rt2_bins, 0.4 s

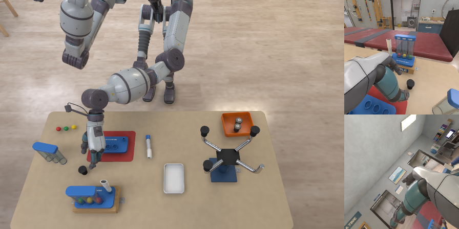R 739 -129 596, 75 64 17, 59 -76 27, 119, tips 21 -14 152, 30 130 154, 6 130 155. L 1080 -85 83, 34 -38 -86, -75 -66 0, 38, tips 22 -18 153, 22 -98 155, 9 -54 93. Base. Camera 1460 322 1019, -56 -8 -82, -13 99 -1

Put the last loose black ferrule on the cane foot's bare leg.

0 128 128 128 128 128 128 0 128 128 128 128 128 128 128 128 128 131 126 124 128 128 128 180 128 126 128 128 130 127 128 128 128 128 128 128
